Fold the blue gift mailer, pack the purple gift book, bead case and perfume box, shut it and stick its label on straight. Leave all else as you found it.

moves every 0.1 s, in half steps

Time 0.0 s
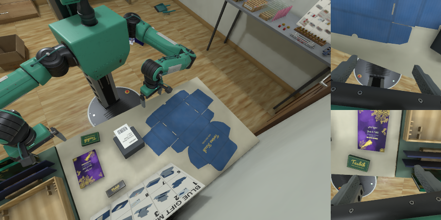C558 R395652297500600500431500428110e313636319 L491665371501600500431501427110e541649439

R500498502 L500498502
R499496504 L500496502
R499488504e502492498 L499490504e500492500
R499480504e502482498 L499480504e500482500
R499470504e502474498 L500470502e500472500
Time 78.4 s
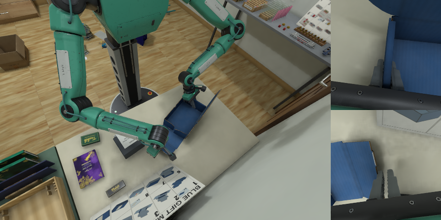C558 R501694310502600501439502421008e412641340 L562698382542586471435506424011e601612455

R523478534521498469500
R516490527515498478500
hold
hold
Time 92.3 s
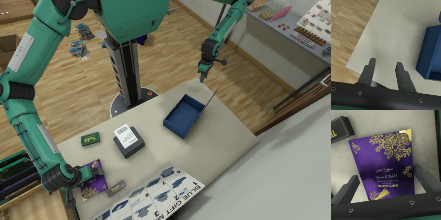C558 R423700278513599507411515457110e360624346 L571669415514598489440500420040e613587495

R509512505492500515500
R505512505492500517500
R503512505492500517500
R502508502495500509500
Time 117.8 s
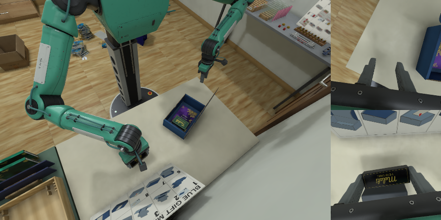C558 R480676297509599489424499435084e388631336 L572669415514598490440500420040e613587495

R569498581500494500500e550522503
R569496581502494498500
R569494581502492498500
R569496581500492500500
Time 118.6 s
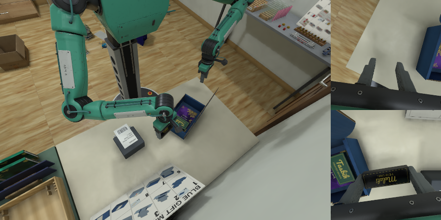C558 R512675331510599490431500427084e414641341 L572669415514598489440500420040e613587495

R567498580500492498500
R568498578500492498500
R570496579500494500500
R569494581500494500500
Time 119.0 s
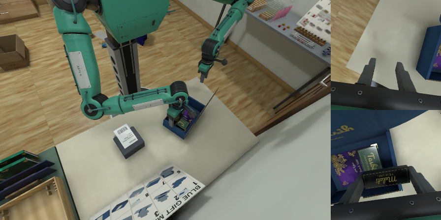C558 R528675348510599491435500424084e430645346 L572669415514598489440500420040e613587495

R569496581500492498500
R568498578500492498500e575498529
R568496578500492500500
R557510567500494500500
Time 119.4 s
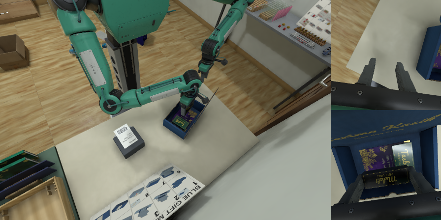C558 R542675363511599491439499421084e447645353 L572669415514598489440500420040e613587495

R539536550502496498500
R520558529
R507568511500498498500
R500568502
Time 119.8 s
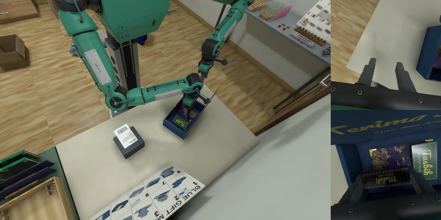C558 R548688370511599492441500419084e451647359 L572669415514598489440500420040e613587494

R496558499
R496546499
R498532500
R498518500
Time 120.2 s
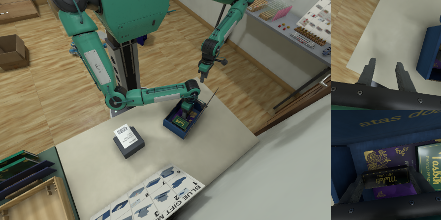C558 R548697370511599492441500419084e449649362 L572669415514598489440500420040e613587495

hold
hold
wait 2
R496498499
R494500499
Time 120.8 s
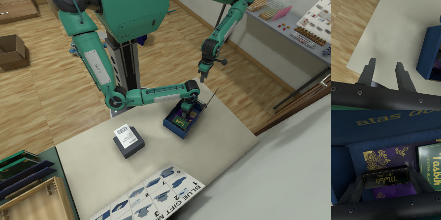C558 R548698370512599492441500419084e449650362 L572669415514598489440500420040e613587495

hold
hold
hold
R498498500500500500514 L498498500500500500530
R498498500500500500513
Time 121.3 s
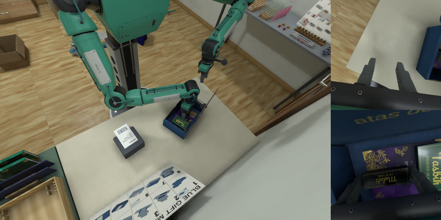C558 R547698370511599492441500419090e449650362 L572669415514598489440500420041e613587495

hold
hold
hold
hold
R498490502
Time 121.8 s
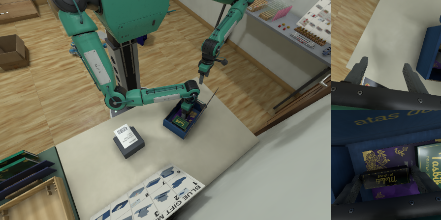C558 R547697370511599492441500419097e449650362 L572669415514598489440500420070e613587495

R498474502
R498444500e510486483 L488482488499514496500
R496412499e516478476 L475450464495540491500
R486406488502502500500 L465428447494558487500
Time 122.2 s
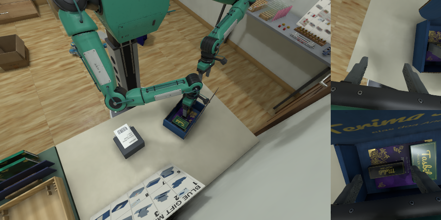C558 R547686370512599491441500419097e450647359 L570664411515598486430500429070e614586492

R464422467504504499500 L460422440494566485500
R443446445504504499500 L458424439494566485500
R429466431506504499500 L458422439492564487500e504462446
R424478424506506499500 L460424440492564487500
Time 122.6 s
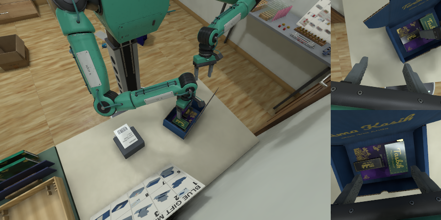C558 R535673357513599495438504421097e441645351 L560646397515595472403508476070e615579480

R424480424507506497500 L464426440494564487500
R424480424507506497500 L471430433495564489500
R424480424508506499500 L485436423499562494500
R424480422508506499500 L502448413502556498500
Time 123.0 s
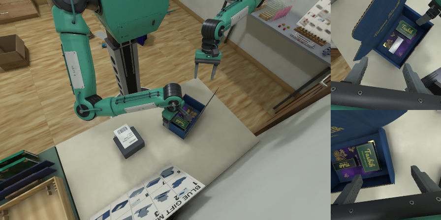C558 R520670343514599500436509424097e424644344 L556633384507593465403514517070e615571470

R426480423507504497500e462488484 L517460409506548503500e492468454
R424482424507504497500e425476471 L527468411507544505500
R422482426507506497500 L529472411509542505500
R440482441504506499500 L518492420508534503500
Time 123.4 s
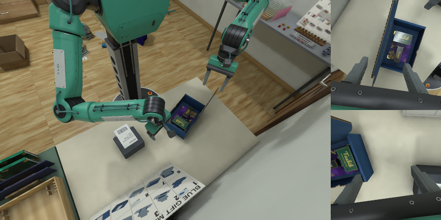C558 R502665324517598505432515428097e407639339 L561625361491596472416508553070e613565459

R471492474 L499526437504522501500
L493554463500510500500
L494564487
L498550502
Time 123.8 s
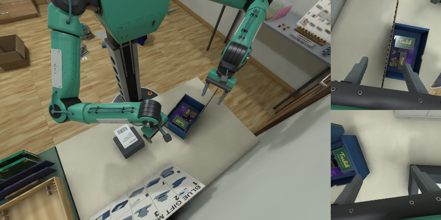C558 R500665322517598505432515428097e404638338 L560636354489596474420507559070e610571450

L497522504500500500500
hold
hold
hold
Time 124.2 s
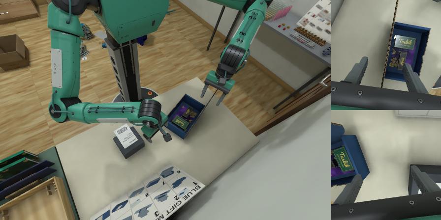C558 R500665322516598505432515428097e404638338 L560638354489596474420507559070e610573449

hold
hold
R501498504 L499496504
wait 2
L498498502
hold
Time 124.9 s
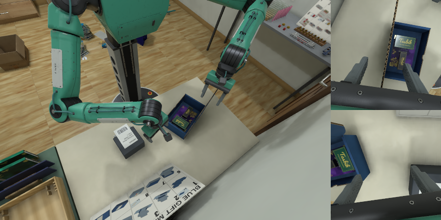C558 R501665323516599505432515428097e404638338 L560637354489596474420507559070e610572450

R504498499502500500460 L498498502500500500460
R529492484506502499460 L497498508500500500460
R555486467512506498460 L498498512498498500460
R568486459516508498460 L501500510498498500460
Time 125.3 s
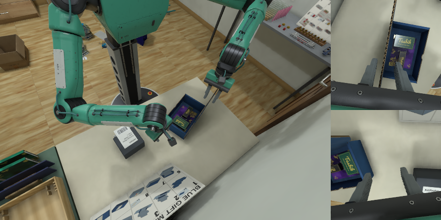C558 R507664319517598510431519431057e412637337 L559637355489596474419507559026e610572451

R570486460516506500460 L499500504500500500474
R571484458516506498460 L498498502
R570484460516508498460
R571484472518508499471
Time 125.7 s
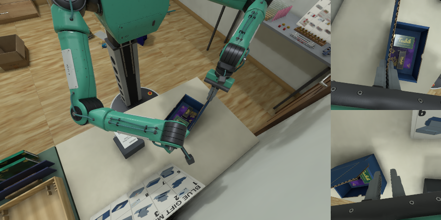C558 R523661309518596522427529437011e430632333 L560638355489596474419507559002e610573451

R572486490519510497500
R565490525517514494500
R550494558515514494500
R511498566503506492500
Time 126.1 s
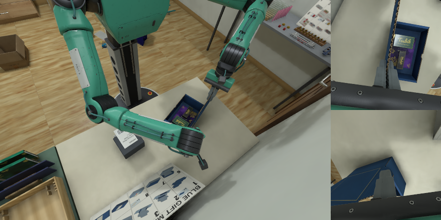C558 R537659314524591533423538449000e442631336 L560638355489596474419507559002e610572451

R474498555492498489500 L498498502
R457500546480492483500
R461500547473490480500
R472502555466490483500
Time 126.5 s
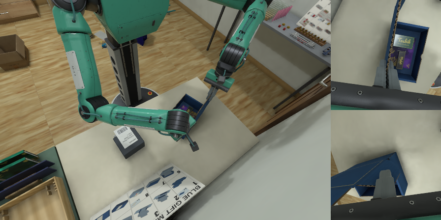C558 R531659324533592522430539440000e429640340 L559638356488596474420506560002e610573451

R486502559464490485500
R499502561464490487500
R514502559461490488500
R531500555464490487500
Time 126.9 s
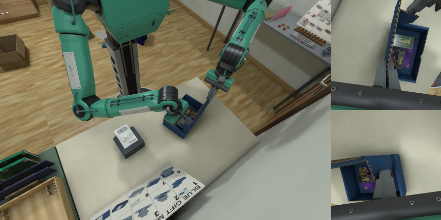C558 R531659336542591497438527426000e422645344 L559638356488596474420506560002e610573451

R544500549465492487500
R549498535469492488500
R551498522473494488500
R549498509477496491500
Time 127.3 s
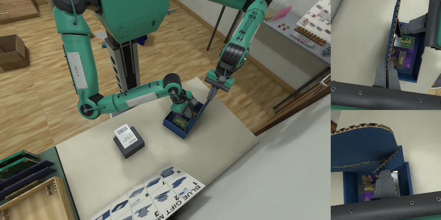C558 R541659343551584479444513418000e427647348 L560637356489596474420507559002e610573451

R542498504481496493500
R524498499488496496500
R506498501496498497500
hold
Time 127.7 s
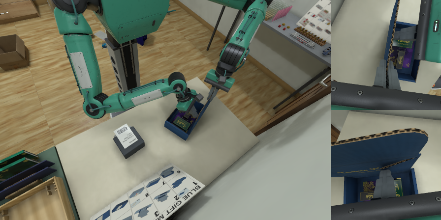C558 R547659344553580473447507416000e430647348 L560638355490596473419507558002e610572451

hold
hold
hold
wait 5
R467500491515504506540 L498498502500500500522
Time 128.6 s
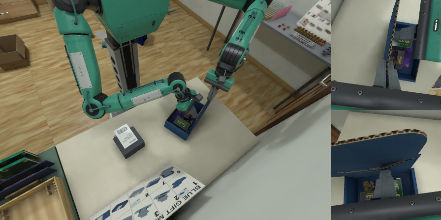C558 R547659344554580473446507416000e430647348 L560638355489596473419507558002e610573451

R432498484531506512540e460490482 L501498508
R414494480534506517540 L521496535
R410490481527502520540 L545494567e521488576
R421474499509486520500 L558494587
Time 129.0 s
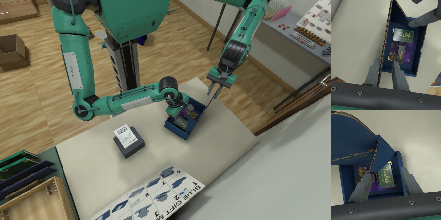C558 R530658339543590490442519421069e421645344 L565637362490596473419507558024e613571460

R439458514492464517500 L560494587502496502500
R464452515482448512500 L558500577503482507500
R485452508479438505500 L552506562505464511500
R493452505479434503500 L544510547506450515500
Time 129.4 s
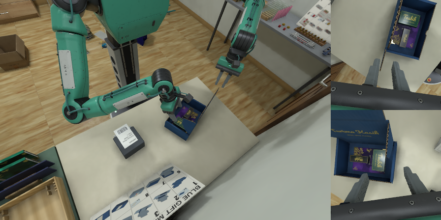C558 R522649342539592494472506404070e417637336 L578637379489596473412503547024e616572480

R495452505480432501500 L537512536506442517500e499502546
R501450506482432501500 L534512531505438519500e498500540
R507450509482434501500 L532512529505438519500
R519452509484434502500 L529514526507440519500
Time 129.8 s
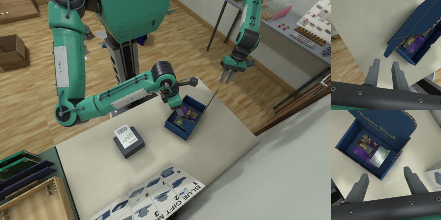C558 R523638343539592501523491403070e419626328 L586640386488595472401488502024e615572491

R536454505485434504500 L525516522509440520500
R562458503491440507500 L520520515509440521500
R584462504497446510500 L514522512509440521500
R596464504501450510500 L511522510509438521500e499504504
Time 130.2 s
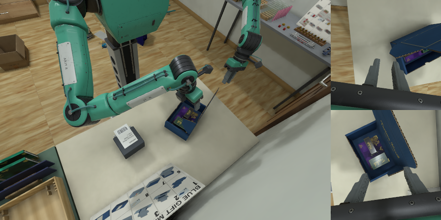C558 R536630344531594511564488424070e436616323 L591645389485595472413474457024e615575495

R592474505501458510500 L507522507511440522500
R574504517501470506500 L505522505511440522500
R551538523499482504500 L500524500509442523500
R524558518 L490526486507442523500
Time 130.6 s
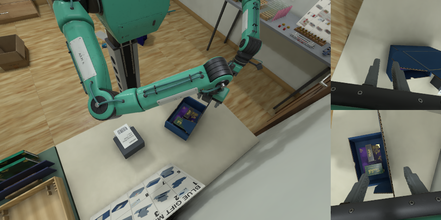C558 R553629346522596519581493441070e455610327 L593650390482594473442467425024e615577495

R505560509500500498500 L480530471505448523500
R498538500 L466528453499464520500e502518456
R496512497 L460524444496478516500
L471512462495490507500
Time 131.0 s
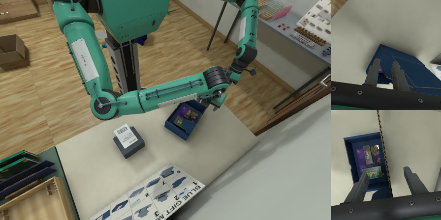C558 R555639347521596519581493442070e454613329 L587657381476591467477462411024e615581488

hold
R497498504
L498498502
hold
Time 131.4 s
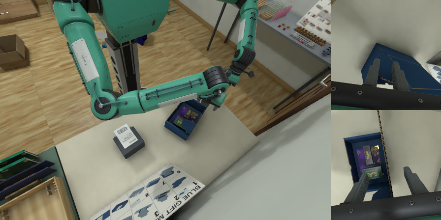C558 R555639348522596519581493442070e454614329 L586658380476591466478460411024e615581487

hold
R494498497 L496498497
R494498497 L494498497
R494498499
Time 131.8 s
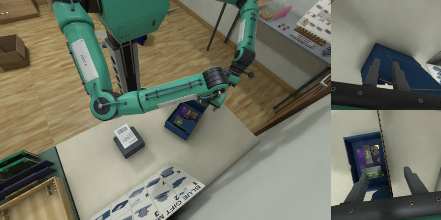C558 R555639347522596519581493442070e454614329 L586658379476591466478460411024e615582486

hold
hold
R498498500500500500460 L498496500500500500476
R498498500500500500460 L500496498500498500500
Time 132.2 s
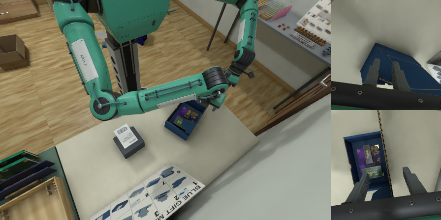C558 R554639347522596519581493442066e453614329 L586658379476591466478460411024e615582486

R500498500500500500460 L503498496
R498498500500500500466
R498498500 L494498501
L472498512497502493500
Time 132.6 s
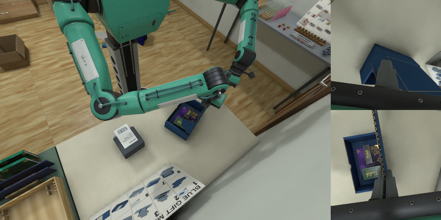C558 R555639347521596519581493442003e454613329 L586658378476591465479460411000e615582486

L452498523496504485500
L442498526493508475500
L439498520493512467500
L436498507495512461500
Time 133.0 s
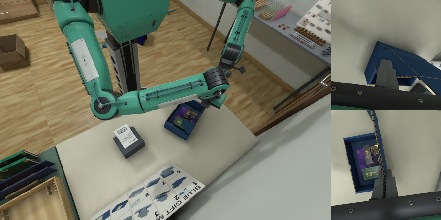C558 R555639347521596519582494443002e454613329 L577658383487592462469460413000e615581487

L436498493498512459500
L443500478500510460500e495512408
L449500464502508460500e488512387
L456500451502508460500e482512382
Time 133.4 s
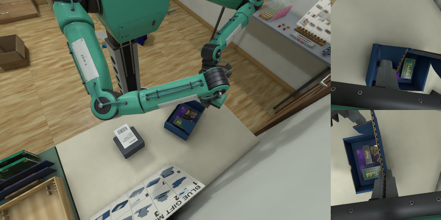C558 R554639347520596520582494444003e454613329 L566658380512591461452471417000e613584469

L467498445499508462500e474510385
L484498443499508465500
L496498445500506470500
L507498451502504474500
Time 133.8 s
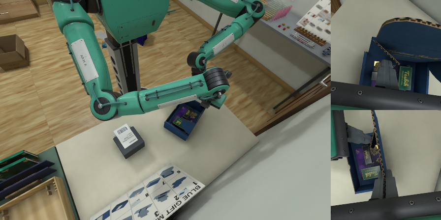C558 R554639346521596519582494443002e454613329 L561658367537584459441487420000e608586448

L512498459501504480500
L508498475500504488500
hold
hold
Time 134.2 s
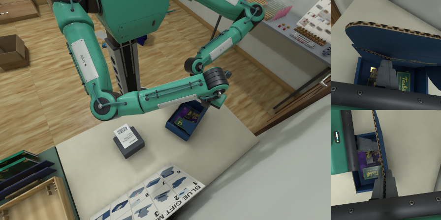C558 R555639346522596518581493442002e454613329 L562658361543580459438493422000e605586442

hold
hold
hold
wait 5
L491498533500498516500e513500534
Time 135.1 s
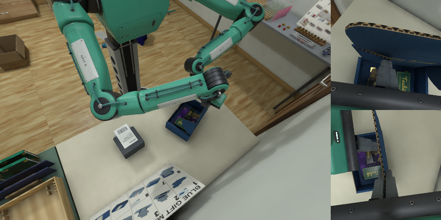C558 R555639346522596518581493442002e454613329 L562658362542581458438492422000e605586442

L485498564499496532500e528496573
L486496585503494537500e531494591
L491494590507494535500e528494599
L496498584505502533500e525490609
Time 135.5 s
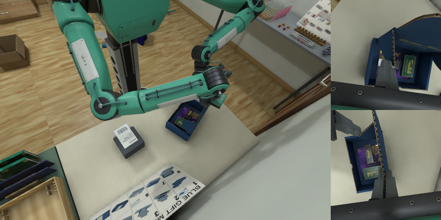C558 R555639347521596519581493442002e454613329 L560657380521590462445479419000e612585461

L503508575499512532500
L528524561487520535500
L552534546476522539500
L557536528473520536500
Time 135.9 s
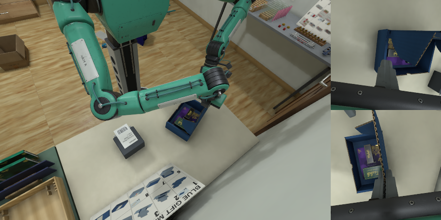C558 R555639347521596519581493442002e454613329 L568663391491587452443455431000e614583492

L549534509475514531500
L543532498478512529500
L538530485480508525500
L536528475481504521500e497526493
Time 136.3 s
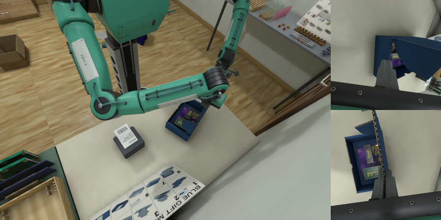C558 R555639347521596519581493442002e454613329 L578670389469574440450434444000e613582501

L530528472483502520500e490556499
L529530470485502520500
L531534464482502524500
L535538456478502527500
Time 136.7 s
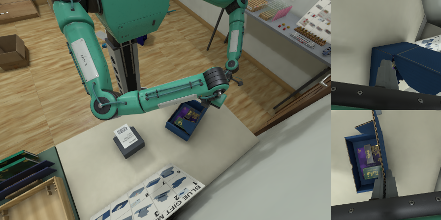C558 R555639347521596519581493442002e454613329 L584677383458562434460422452000e610596501

L524538445476508529500
L500536427478514527500e455620433
L471532417480520523500e450612410
L447526418486524516500e448592400
